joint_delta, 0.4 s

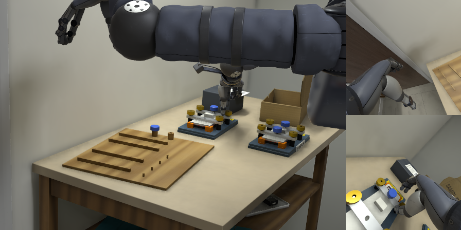R joints 38 79 -67 88 28 -71 112, 437 -652 67, 3 -20 -98, 18 -96 20, 44, tips 17 14 125, 24 73 125, 7 73 125, -10 40 66, -21 39 59. L joints 86 12 -67 86 49 -97 62, 611 -2 357, 0 0 -100, -100 0 0, 96, tips 15 12 123, 21 -106 124, 4 -106 125, -13 -107 122, -28 -104 102. Torso joints 751. Base. Camera 73 1142 578, 27 -92 -29, -95 -30 6

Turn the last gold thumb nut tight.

R471541498496507551509493t499507499r500500500l501500500 L500501500501500500500500
